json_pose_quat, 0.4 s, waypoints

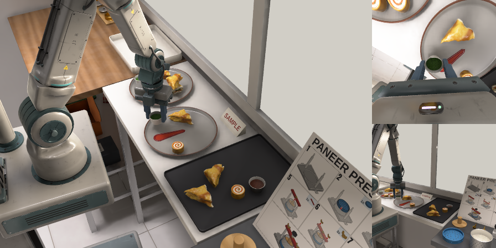R 378 134 917, 0 1 -100, 74 -67 -1, 44. Base. Camera 136 -875 1768, 24 72 -65, 93 -36 -5
{"arm": {"position": [0.378, 0.134, 0.917], "rotation": [0.004, -0.914, -0.407, 0.001], "gripper": 0.044}, "base": [0.000, 0.000, 0.000]}

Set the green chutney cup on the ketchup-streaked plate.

{"arm": {"position": [0.378, 0.137, 0.890], "rotation": [0.005, -0.913, -0.407, 0.000], "gripper": 0.043}}
